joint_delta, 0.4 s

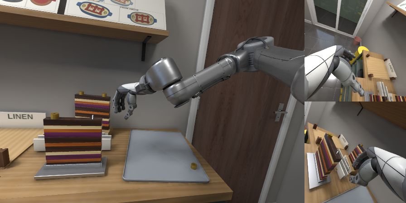R joints 95 78 -105 134 26 -57 97, 631 -220 219, 31 -1 -95, 94 13 31, 31, tips 15 27 134, 24 74 136, 7 75 136, -11 75 131. L joints 93 82 -60 125 -108 88 -23, 575 228 371, 64 -49 -59, -36 -87 33, 104, tips 9 10 133, 25 -112 135, 7 -113 135, -11 -113 131. Torso joints 717. Base. Camera 195 89 386, 66 -72 -21, -72 -69 9

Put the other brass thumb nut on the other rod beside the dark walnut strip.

R525588447501612683250501t500500500i500501500m500501500 L500499500500499501500500 B500500500
